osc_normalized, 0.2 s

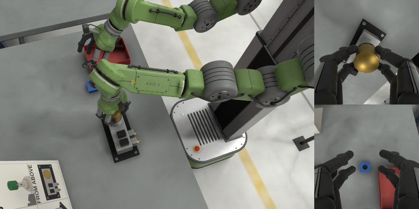R 649 -168 198, 64 1 -77, 2 -100 1, 50, tips 18 -33 146, 18 33 147, -18 33 146, -18 -32 146. L 612 41 134, 0 0 -100, -86 -51 0, 31, tips 19 23 147, 18 -24 148, -18 -23 148, -18 24 148. Base. Camera 652 389 966, -21 -37 -91, -94 33 9

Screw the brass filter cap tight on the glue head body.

[0.000, 0.000, 0.000, 0.000, 0.000, 0.000, 0.21, 0.000, 0.000, 0.000, 0.000, 0.000, 0.000, 0.000, 0.000, 0.000, 0.000, 0.000, 0.000, -0.002, 0.000, -0.001, 0.000, -0.002, -0.185, 0.77, 0.000, -0.100, -0.037, 0.000, 0.108, -0.052, 0.000, 0.099, -0.053, 0.000, -0.099, -0.053, 0.000, 0.000, 0.000]
